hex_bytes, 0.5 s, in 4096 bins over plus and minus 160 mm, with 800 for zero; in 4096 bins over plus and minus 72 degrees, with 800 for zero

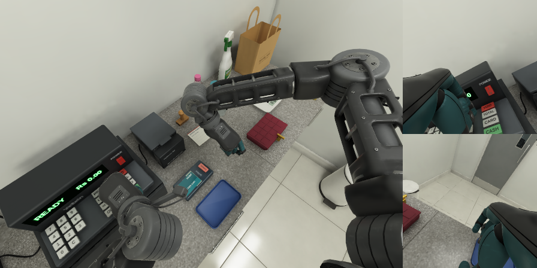R 91 540 315, 10 98 15, 75 3 -67, 36, tips 15 12 112, 15 82 113, 6 44 74, -10 40 66. L -195 478 150, -23 93 28, 78 35 -52, 0, tips 21 -44 81, 18 -48 124, 6 -43 74, -10 -40 66. Base. Head -41 56. Camera 1569, 0 83 56, 100 0 0

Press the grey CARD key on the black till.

8008008008008008009EA8008008008008008008008008008008008007D28D57207F27FB7F1FFF800800800800800800800800800800800800800800800800800
